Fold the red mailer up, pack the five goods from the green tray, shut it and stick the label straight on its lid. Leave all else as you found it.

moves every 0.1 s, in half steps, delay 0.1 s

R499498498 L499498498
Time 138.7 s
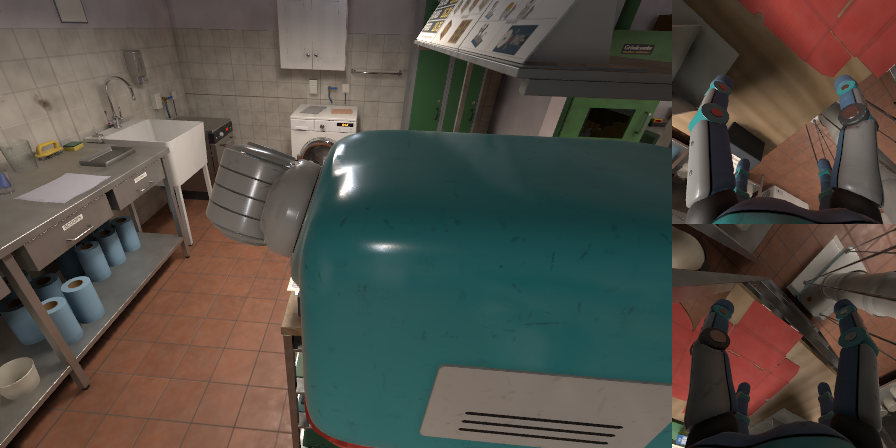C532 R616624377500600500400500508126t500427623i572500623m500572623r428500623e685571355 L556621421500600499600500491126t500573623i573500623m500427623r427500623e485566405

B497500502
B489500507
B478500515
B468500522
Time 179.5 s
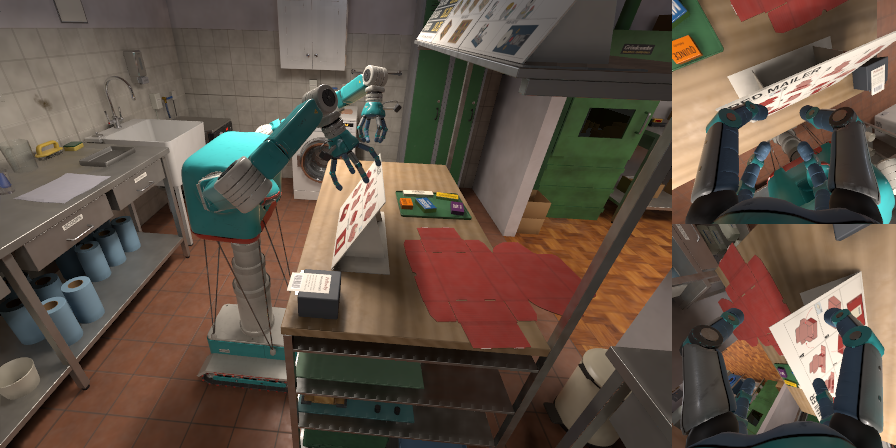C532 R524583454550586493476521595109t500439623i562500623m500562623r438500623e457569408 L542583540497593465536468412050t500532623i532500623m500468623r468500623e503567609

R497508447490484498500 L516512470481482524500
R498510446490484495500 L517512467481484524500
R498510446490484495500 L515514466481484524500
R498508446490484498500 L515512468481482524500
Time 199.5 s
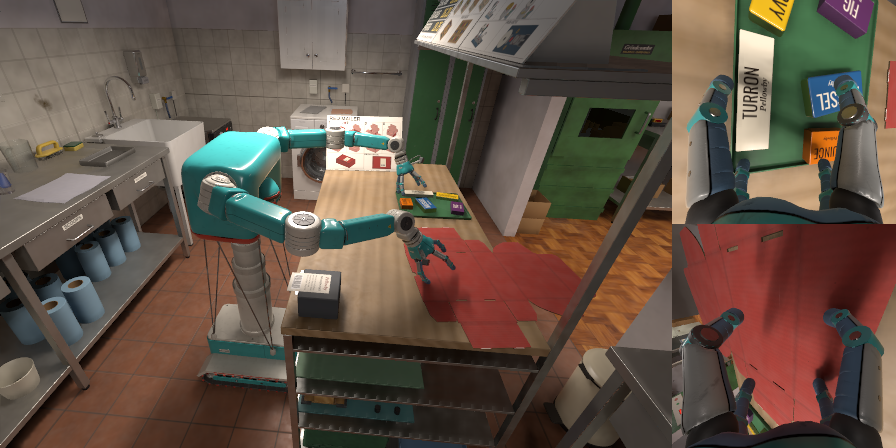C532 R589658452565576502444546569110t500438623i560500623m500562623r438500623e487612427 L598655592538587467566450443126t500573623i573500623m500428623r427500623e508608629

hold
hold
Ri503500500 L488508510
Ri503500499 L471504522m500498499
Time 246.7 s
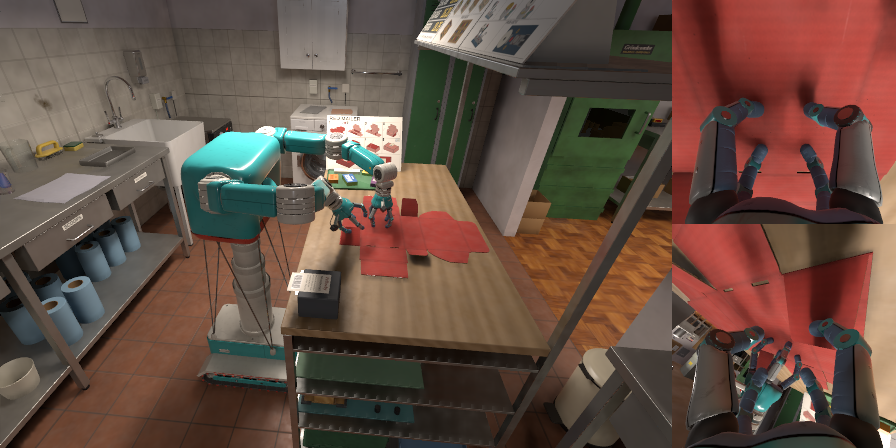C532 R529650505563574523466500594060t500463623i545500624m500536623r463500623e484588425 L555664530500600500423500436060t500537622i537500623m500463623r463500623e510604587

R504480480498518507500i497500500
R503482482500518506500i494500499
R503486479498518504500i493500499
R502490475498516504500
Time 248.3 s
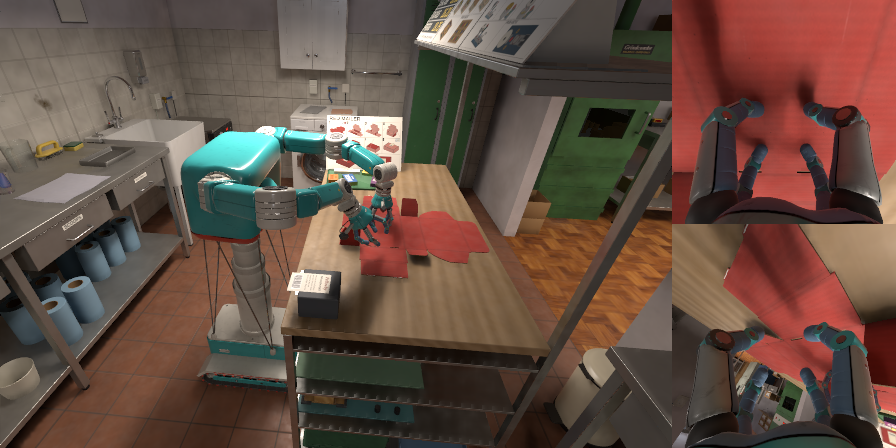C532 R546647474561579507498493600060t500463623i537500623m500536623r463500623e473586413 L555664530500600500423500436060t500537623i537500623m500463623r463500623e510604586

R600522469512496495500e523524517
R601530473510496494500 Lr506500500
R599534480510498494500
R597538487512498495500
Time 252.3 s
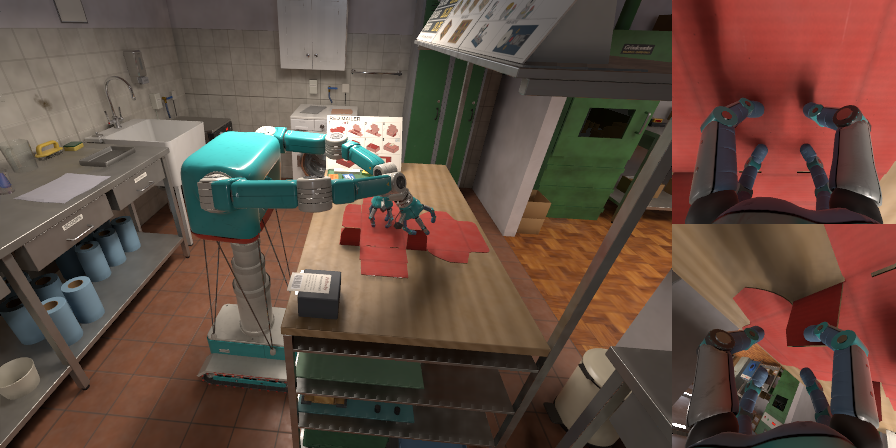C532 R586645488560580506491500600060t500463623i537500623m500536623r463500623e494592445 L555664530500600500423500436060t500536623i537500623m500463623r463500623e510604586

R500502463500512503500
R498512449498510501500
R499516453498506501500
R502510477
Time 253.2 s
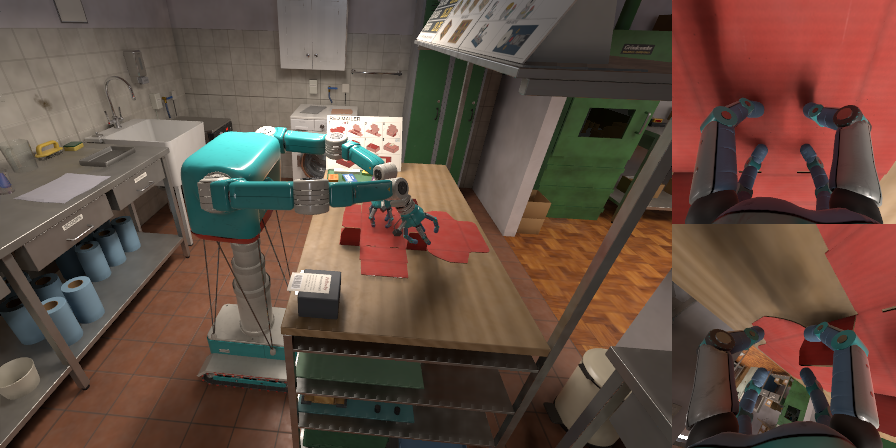C532 R585647477559581500499500600060t500463623i537500623m500536623r463500623e492591441 L555664530500600500423500436060t500536623i537500623m500463623r463500623e510604586

R473474499492492499500t500512500i488500500m500488500r512500500
R446454502483482499500r512500500
R423460509480478499500t500503500i497500500m500498500r503500500
R410482515480478499500t500509497i486500496m500486495r514500495e466452461
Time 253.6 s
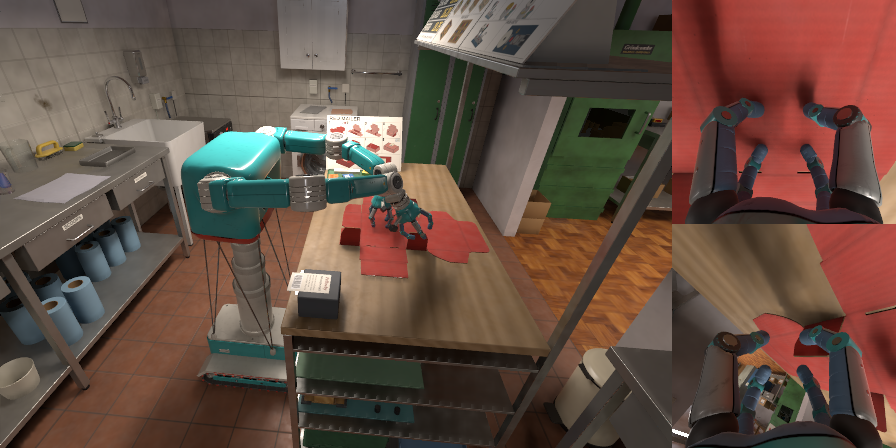C532 R579641477560580499492507599043t500472623i529500623m500528623r471500623e489586436 L555664530500600500423500436060t500536623i537500623m500463623r463500623e510604586

R405492519480480499500t500503500i497500500m500497500r503500500
R402492521479480500500t500508497i488500496m500488496r512500496
R402492521479478500500t500516492i477500488m500477488r523500488
R405492521479478500500t500502499i496500499m500497499r504500499
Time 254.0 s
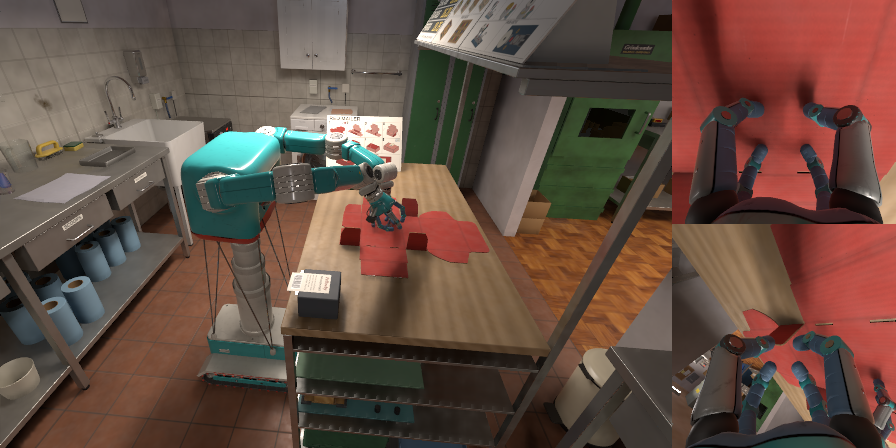C532 R557638481562579497477522595030t500478622i521500622m500521622r479500622e482576428 L555664530500600500423500436060t500536623i537500623m500463623r463500623e510604586

R405492521479478500500t500494503i509500504m500509504r491500504
R405492521479478500500t500489506e480466499
R405494521480478499500i510500504e483466504
R406502523482480500500
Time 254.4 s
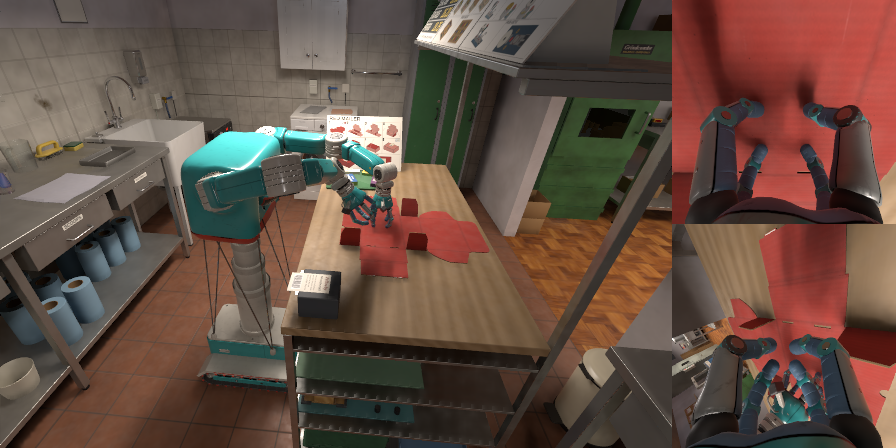C532 R535635486563577495462537585028t500478622i520500622m500520621r481500622e477570426 L555664530500600500423500436060t500536623i537500623m500463623r463500623e510604586

R420530524487488500500
R441556527493494501500
R483570517
R521570506
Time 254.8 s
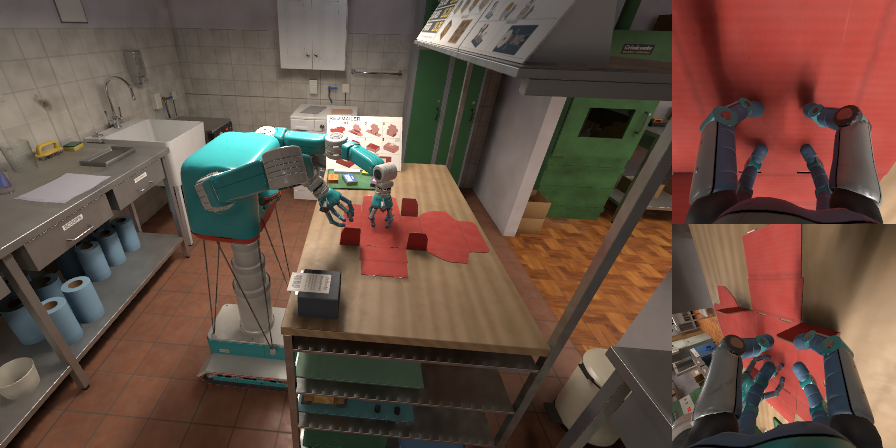C532 R517643493565576494453546576034t500476623i523500623m500523623r477500623e481571432 L555664530500600500423500436060t500536623i537500623m500463623r463500623e510604587

R531552499 Lr507500501
R523530499 Li504500502
R513512500 Lr508500501
hold
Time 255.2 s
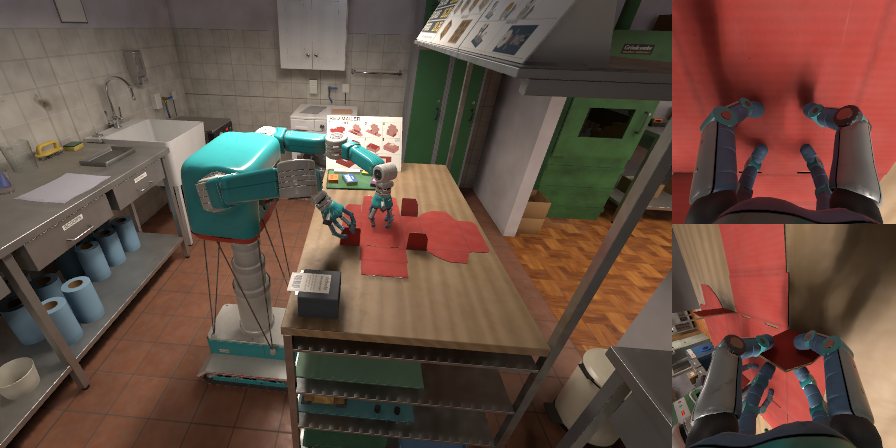C532 R521653493564576494453546576034t500476623i523500623m500523623r477500623e484577433 L555664530500600500423500436060t500536623i537500623m500463623r463500623e510604587

hold
hold
hold
R503500500
R506502500 Li504500501
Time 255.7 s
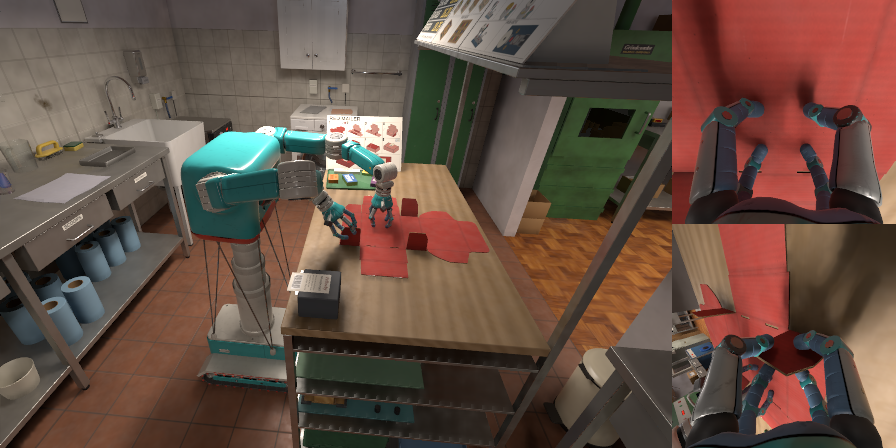C532 R522653493564576494453546576034t500476623i523500623m500523623r477500623e485577433 L555664530500600500423500436060t500536623i537500623m500463623r463500623e510604586

R507502499
hold
hold
Rt500503500i498500501m500499501r502500501 Lr507500500
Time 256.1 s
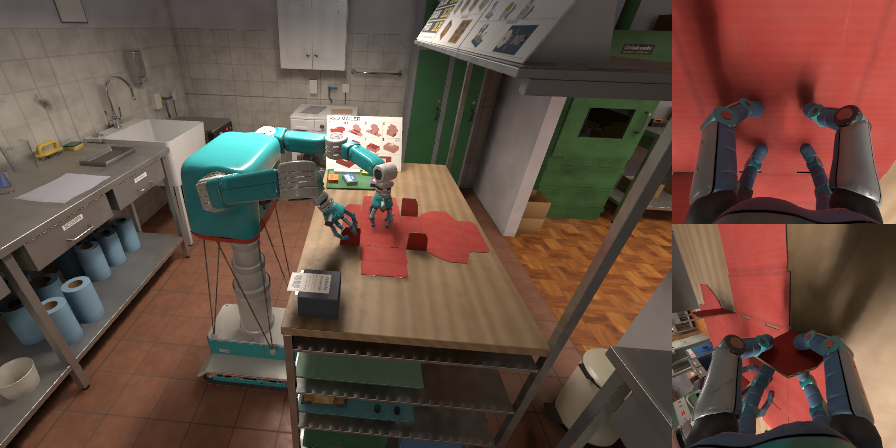C532 R522653493564576494453546576034t500476623i523500623m500524623r477500623e485577433 L555664530500600500423500436060t500536623i537500623m500463623r463500623e510604586

Rt500505500i496500501m500496501r504500501
Rt500505500i495500500r505500500
Rt500505500i494500500m500494500r506500500
Rt500505500i494500500m500494500r506500500
Rt500505500i494500500m500494500r506500500
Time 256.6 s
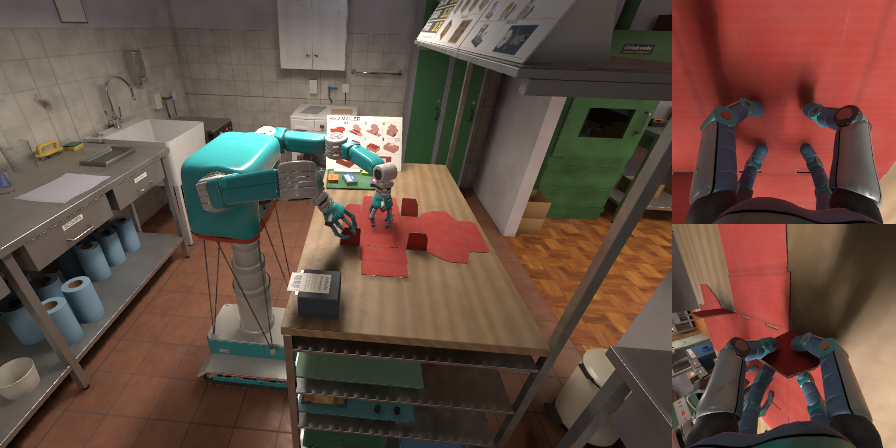C532 R522653493564576494453546576025t500481623i519500623m500520624r481500623e485577433 L555664530500600500423500436060t500536623i537500623m500463623r463500623e510604586

Rt500505500i494500500m500494500r506500500
Rt500505499i494500499m500493499r506500499
Rt500505499i494500499m500493499r506500499
Rt500505500i494500500m500494500r506500500
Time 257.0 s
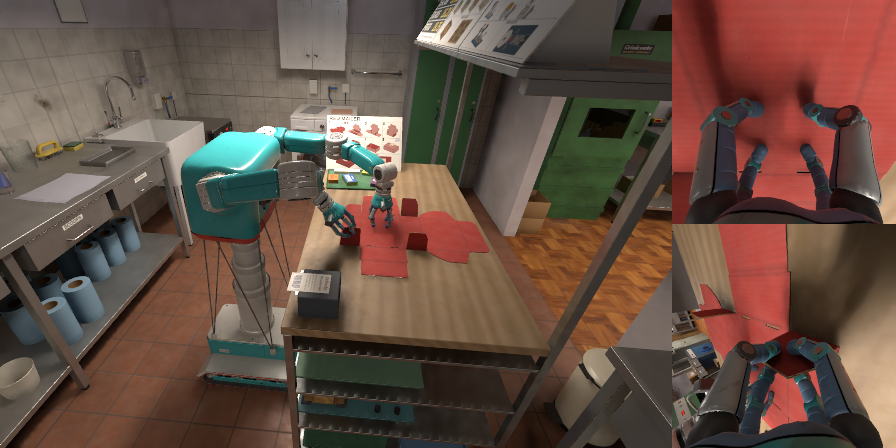C532 R522653493564576494453546576012t500487623i513500624m500513624r487500624e485577433 L555664530500600500423500436060t500536623i537500623m500463623r463500623e510604586

Ri495500500m500495500r505500500
Rt500502499i495500497m500495497r505500497
Rt500512492i481500487m500481487r519500487
Rt500520484i470500474m500470474r530500474
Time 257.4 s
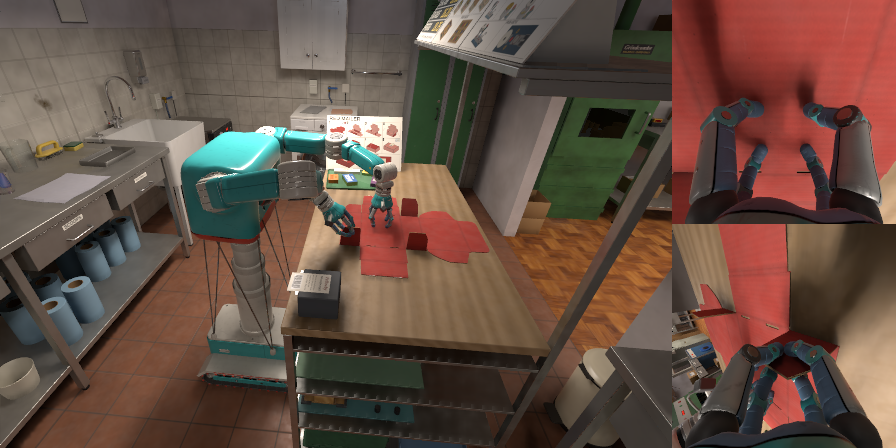C532 R522653493564576494453546576005t500490623i510500624m500509624r491500624e485577433 L555664530500600500423500436060t500536623i537500623m500463623r463500623e510604586

Rt500523482i467500470m500467471r533500471
Rt500521483m500469472 Lr507500500
Ri468500472r531500472
Rt500520484
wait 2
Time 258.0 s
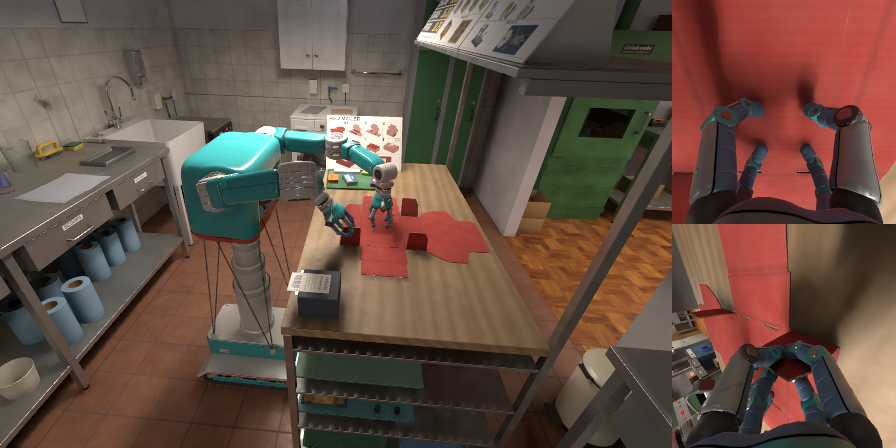C532 R523654493564576494453545576001t500493621i508500622m500507622r493500622e485577433 L555664530500600500423500436060t500536623i537500623m500463623r463500623e510604586

R509494498500500513500
R517488498502500527500
R524486498503502534500e489478496
R524488498504500536500e493482501 Li503500501
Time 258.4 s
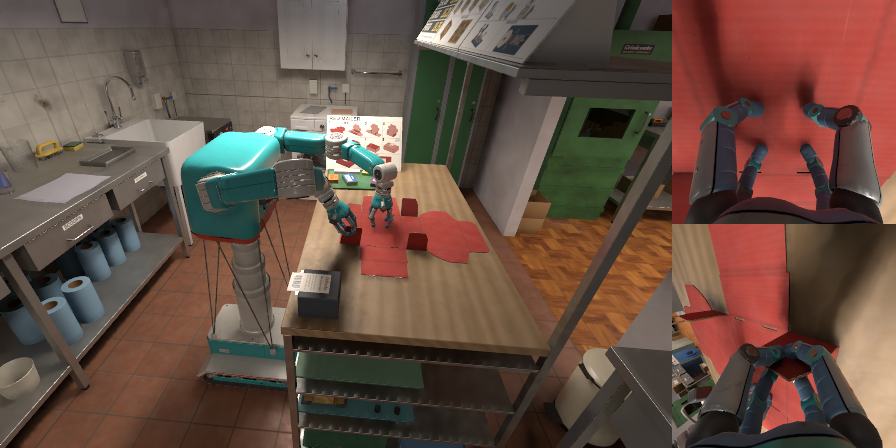C532 R524653492553584495447538576001t500493621i508500622m500507622r493500622e484576432 L555664530500600500423500436060t500536623i537500623m500463623r463500623e510604586

R521490500504500529500
R516492500503500519500
R513494500502500514500
R513494500502502514500
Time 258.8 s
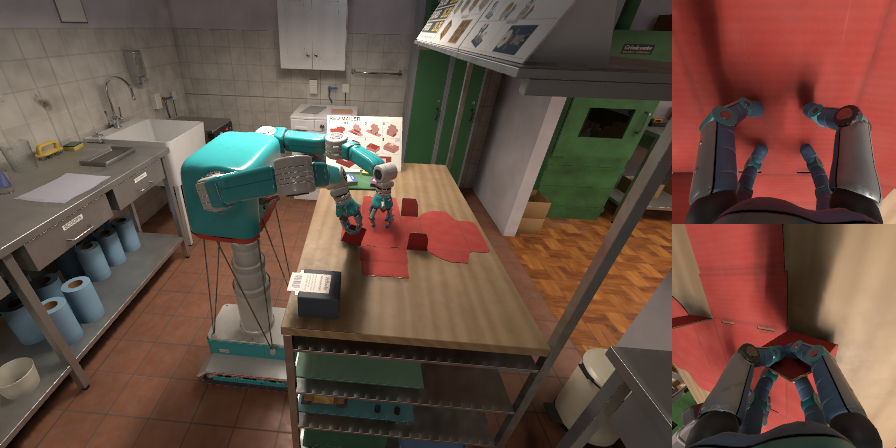C532 R527652492536593497441525577001t500493621i508500622m500507622r493500622e483574432 L555664530500600500423500436060t500536623i537500623m500463623r464500623e510604586

R514494501500502513500
R514494501502500514500 Li502500502
R518496500503500521500 Lr506500501
R524496500504502529500
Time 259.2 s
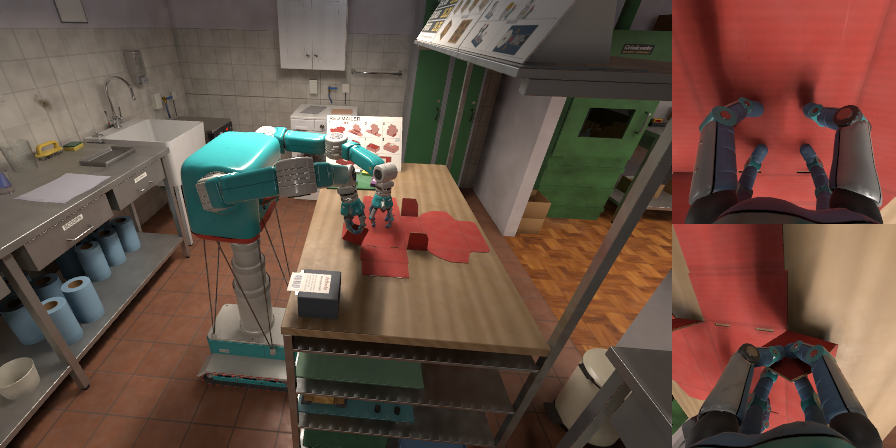C532 R530651492525597498438518577001t500493621i508500622m500507622r493500622e484575433 L555664530500600500423500436060t500536623i538500623m500463623r464500623e510604586

R521496500504502526500
R516498500503500516500
R507498502500500503500
R497500503498502489500 Li502500501
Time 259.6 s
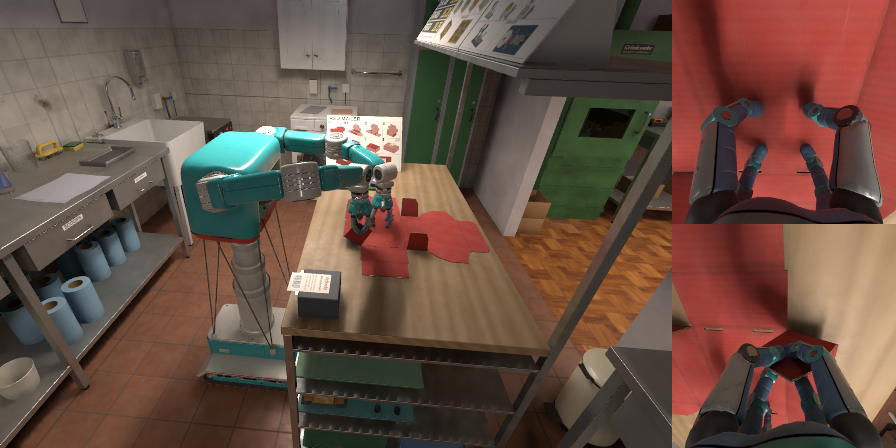C532 R532651491510599499436507577000t500493621i508500622m500507622r493500622e486578435 L555664530500600500423500436060t500536623i537500623m500463623r464500623e510604587

R491500502498502483500e490482495
R491500502498502483500
R491500502498502483500 Li501500501r505500501
R491500502498502483500t500519486i468500471
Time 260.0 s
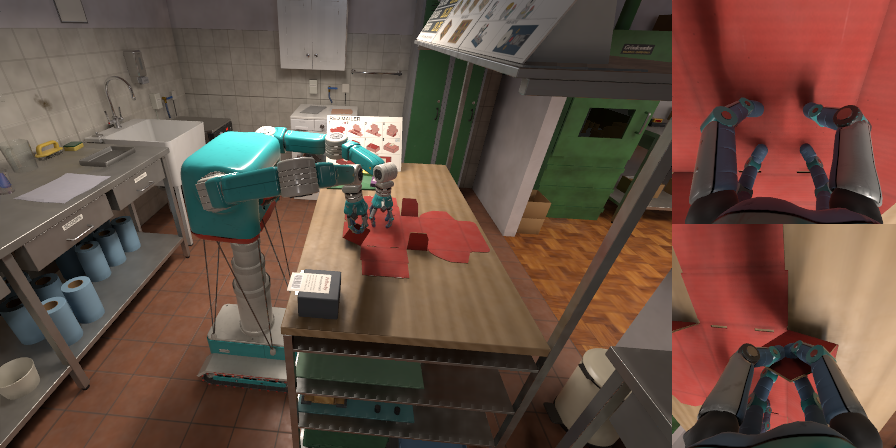C532 R530651492522598498438515577000t500493621i508500622m500507622r493500622e485576434 L555664530500600500423500436060t500536623i537500623m500463623r464500623e510604586

R491500502500502484500
R491500502498502486500
R491500502498502486500
R491500502500500487500
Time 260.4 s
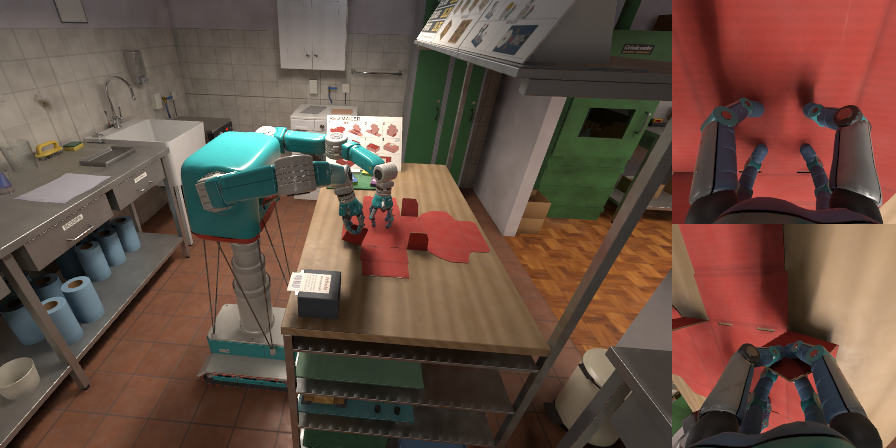C532 R528652492534594496441525577001t500493621i508500622m500507622r493500622e483573433 L555664530500600500423500436060t500536623i537500623m500463623r464500623e510604586

R493500501500500487500
R493500501500502487500 Li501500501
R496498501501502492500 Lr505500501
hold
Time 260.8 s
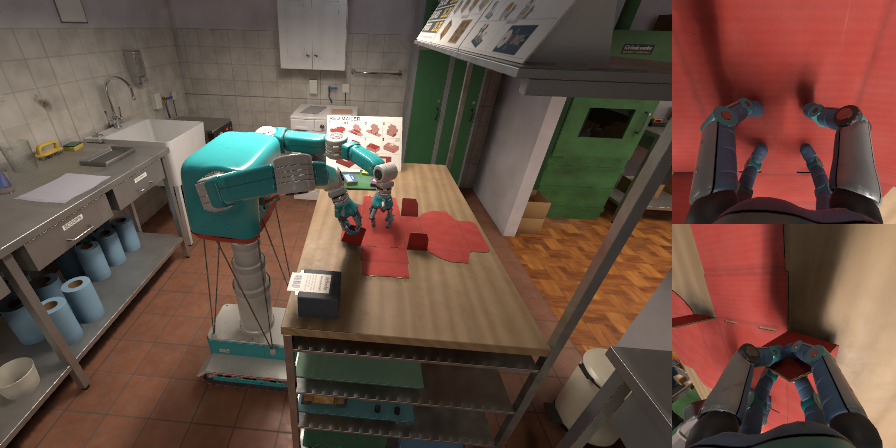C532 R527652492542591496443530577001t500493621i508500622m500507622r493500622e483573432 L555664530500600500423500436060t500536623i537500623m500463623r463500623e510604586

hold
Rt500512492i478500484m500479485r521500485 L497490505491492489500
Rt500502499i496500498m500496498r504500498 L492460509483486477500
Rt500499500i501500500m500501500r499500500 L479442518479482473500i499500500r501500500
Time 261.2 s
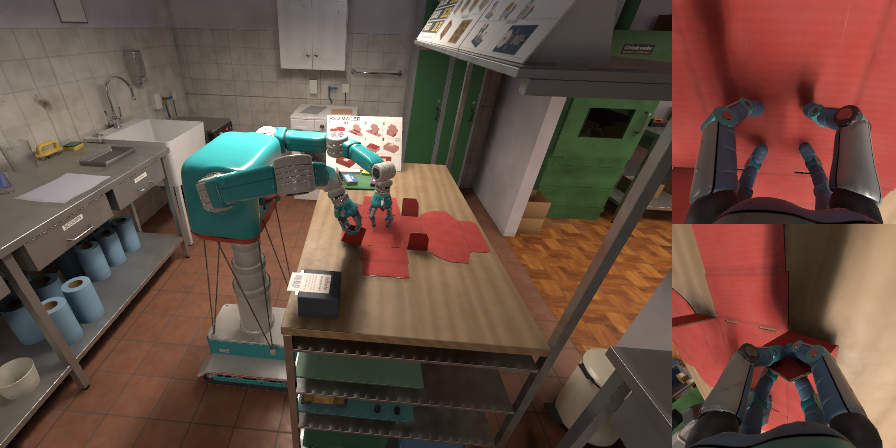C532 R527652492542591497443530577001t500493621i508500622m500507622r493500622e482573432 L555662530505600496426501433060t500536623i538500624m500463623r466500624e511603590

Rt500498500i503500500m500502500r497500500 L460440524479482473500i499500499r497500499
Rt500497500i503500500m500503500r497500500 L451456532479482473500r496500499
R496496501t500494500i507500500m500507500r493500500 L446472539479482473500i499500499
R489480502500500506500t500482501i518500500m500518500r482500500 L442480540481484474500
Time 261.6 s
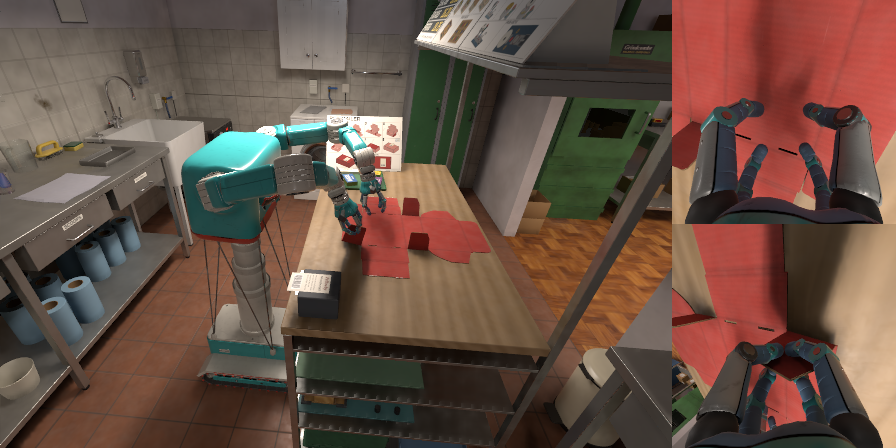C532 R527652492542591496443530577008t500489622i511500623m500510622r489500622e482573432 L547652536528595483436505423060t500536623i537500623m500463623r465500623e511594612

R481462503501500510500t500474501i525500500m500525500r475500500e486474499 L439482539482484476500
R480454501501500510500t500479501m500522501r479500501 L436482539480482477500
R483454504501500510500t500489500 L436484539479482476500e479490555
R500464513502500511500m500506500 L439486539481482474500e482500550
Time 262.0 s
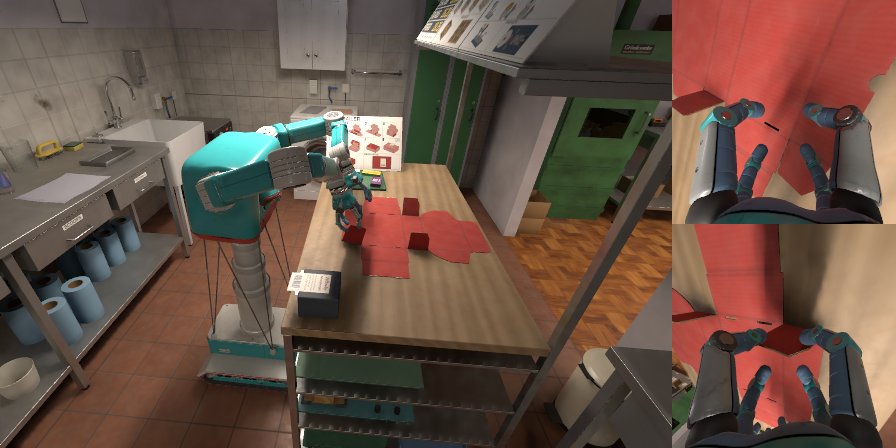C532 R524644493536593497442526577054t500465623i533500623m500533623r467500623e480568432 L535648545548584475448504415060t500536623i536500623m500463623r464500623e507591629

R520478520500500513500 L439490539482484476500e485510537
R531484526500500513500 L443514538486486481500e492528528
R532486528502500511500 L449540536490490485500
R535492525501500510500 L463554527493494492500
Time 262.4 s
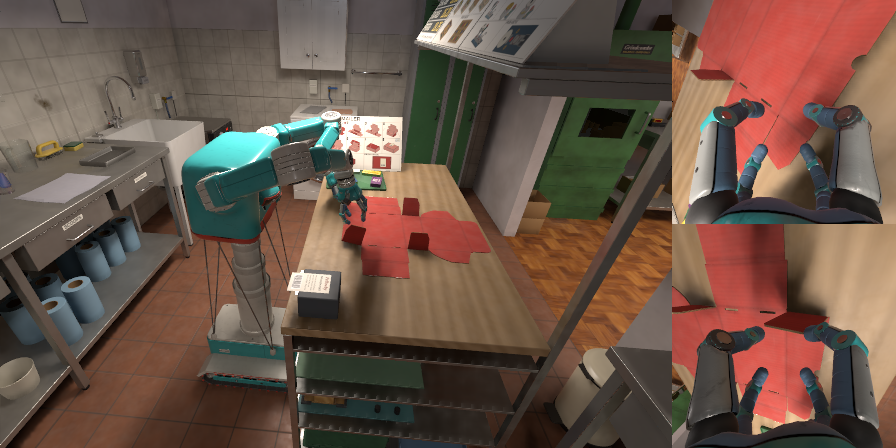C532 R529639498526596498439518577059t500464623i537500623m500536623r464500623e483568437 L521650555565570471459500409060t500536623i536500623m500463623r464500623e504597639

R538502525501500510500 L479558515
R541504526501500510500 L501536507
R539506524502500511500 L518512503
R535516520502500511500 L523502502
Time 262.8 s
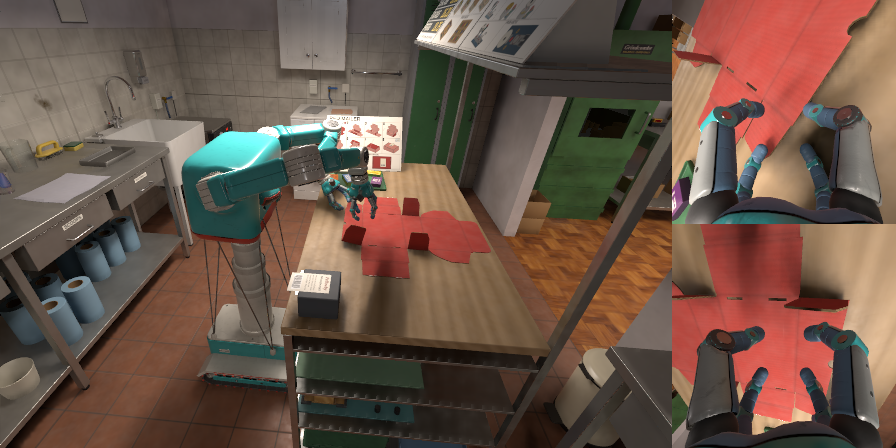C532 R537640503519598498438513577059t500464623i537500623m500536623r464500623e487571444 L520659557566569471460499408060t500536623i536500623m500463623r464500623e504604640

R534524518501500510500 L524500503
R533528517501500510500 L522500504r499500500
R536530517502500511500 L524498506
R544548517502500514500e524552556 L524498506e498490510
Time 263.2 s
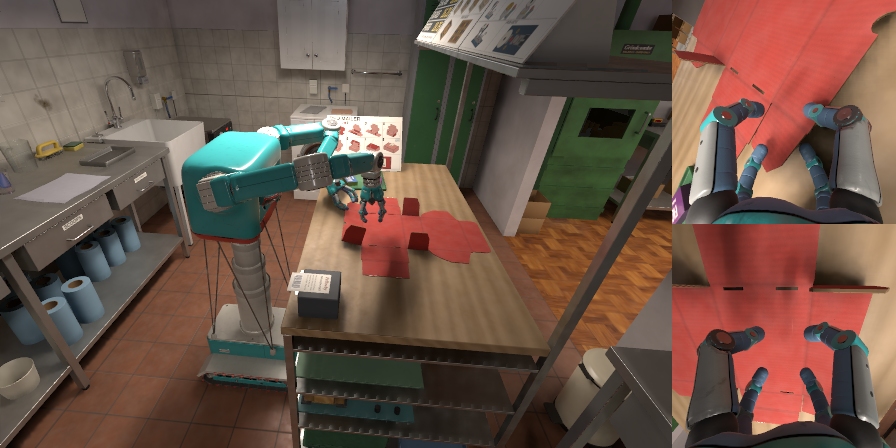C532 R546647507508600499437506578059t500464623i537500623m500536623r464500623e494581454 L526659558566570471460500408060t500536623i536500623m500463623r465500623e502603642

R547568520502500517500e523570570 L522498507r498500500
R532578515e519570552 L512498505r498500500
R517574507501500502500e509552526 Lr497500501
R506554500
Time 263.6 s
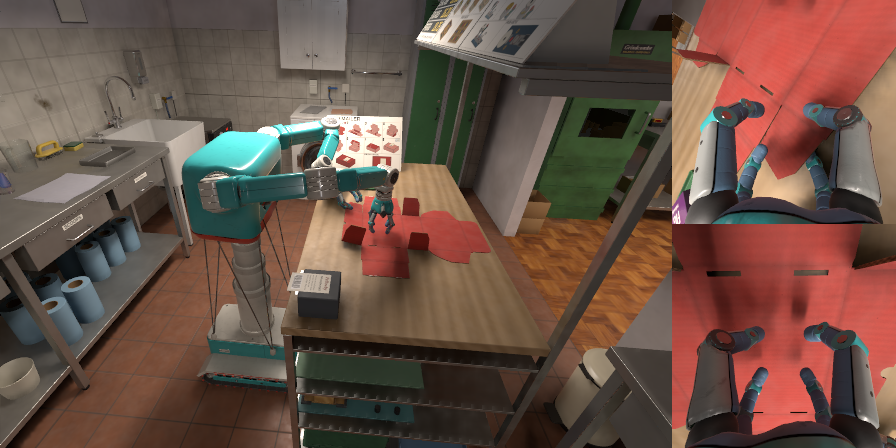C532 R552662510500600500437500578059t500464623i537500623m500536623r464500623e497593465 L529659559566570471460499408060t500536623i536500623m500463623r465500623e502601643

R500532500
R499522498i500500501r499500500 Lr497500501
hold
Rt500499501i500500502 L503500500
Rm500501501r498500500
